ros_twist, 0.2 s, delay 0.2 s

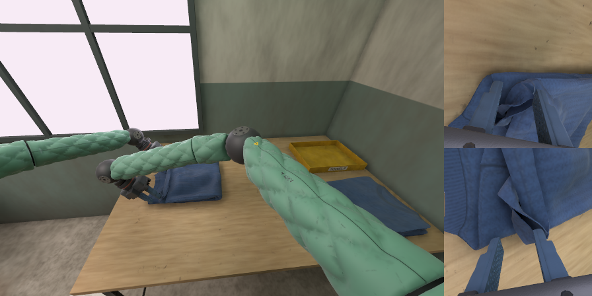R 548 374 45, 13 -55 -83, 20 -80 56, 36. L 785 431 45, 13 -55 -83, 19 -80 56, 36. Base. Head 8 35. Camera 150 22 633, 81 11 -58, 14 -99 1

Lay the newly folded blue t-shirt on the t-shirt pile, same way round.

right_twist: {linear: {x: -0.014, y: 0.027, z: 0.113}, angular: {x: 0.32, y: 0.12, z: 0.13}}
right_gripper: {position: 0.040}
left_twist: {linear: {x: -0.021, y: 0.044, z: 0.112}, angular: {x: 0.31, y: 0.13, z: 0.13}}
left_gripper: {position: 0.040}
cmd_vel: {linear: {x: 0.000, y: 0.000}, angular: {z: 0.00}}
head: {pan: 0.00, tilt: 0.00}
